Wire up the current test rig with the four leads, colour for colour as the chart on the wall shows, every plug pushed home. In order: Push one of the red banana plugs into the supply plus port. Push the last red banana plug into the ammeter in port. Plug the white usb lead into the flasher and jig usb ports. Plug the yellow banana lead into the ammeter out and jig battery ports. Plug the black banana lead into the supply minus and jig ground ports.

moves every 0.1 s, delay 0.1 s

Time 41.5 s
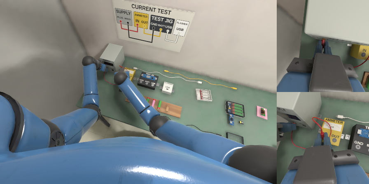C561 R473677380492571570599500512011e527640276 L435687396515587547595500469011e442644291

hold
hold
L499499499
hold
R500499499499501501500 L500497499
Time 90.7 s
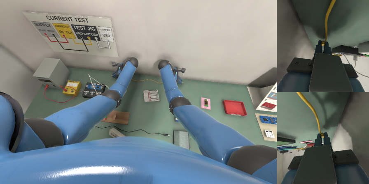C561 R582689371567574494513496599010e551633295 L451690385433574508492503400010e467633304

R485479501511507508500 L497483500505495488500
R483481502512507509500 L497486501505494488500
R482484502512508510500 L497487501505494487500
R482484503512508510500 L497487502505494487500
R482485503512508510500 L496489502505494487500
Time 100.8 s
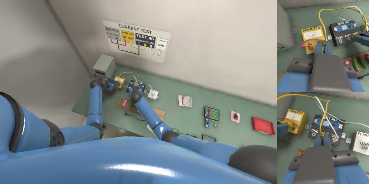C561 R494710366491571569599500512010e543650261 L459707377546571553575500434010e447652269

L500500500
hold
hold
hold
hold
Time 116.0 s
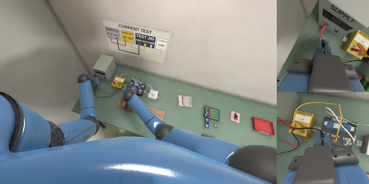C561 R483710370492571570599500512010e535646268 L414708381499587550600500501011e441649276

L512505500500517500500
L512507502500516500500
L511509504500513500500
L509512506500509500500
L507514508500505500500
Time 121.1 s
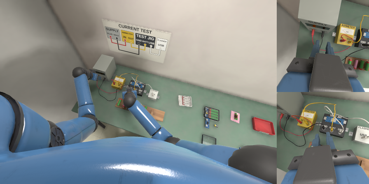C561 R484693354491571570599501512024e544652253 L420692381515587547596500470025e440649279

R500493497 L499491498
R500498499
R500499500
hold
hold
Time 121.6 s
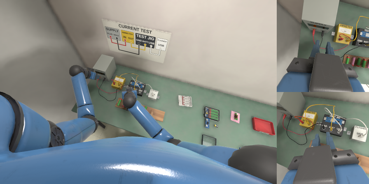C561 R485690352491571570599501512024e544652252 L420688380515587547596500470025e440649278

hold
hold
hold
hold
hold
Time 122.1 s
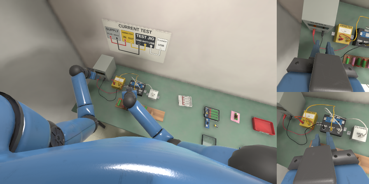C561 R485690352491571570599501512024e544652252 L420688380515587547595500470025e440649278

done
